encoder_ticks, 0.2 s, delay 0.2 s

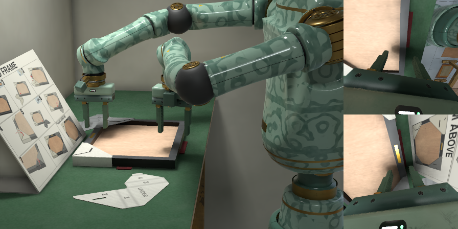R joints 95 9 -116 43 133 -85 154, 625 -140 50, 0 1 -100, 99 -14 0, 44. L joints 80 13 -86 102 111 -114 16, 400 -5 74, 1 -1 -100, -94 34 -1, 65. Torso joints 334. Base. Camera 457 1483 570, -3 -96 -29, -100 4 0
3133,2149,734,2541,3564,1086,3800,44,2955,2197,1069,3212,3306,755,2226,65,334,0,0,2048

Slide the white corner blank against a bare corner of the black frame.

3178,2201,756,2650,3550,1059,3560,4,2904,2288,1169,3242,3340,656,1685,110,335,0,0,2048
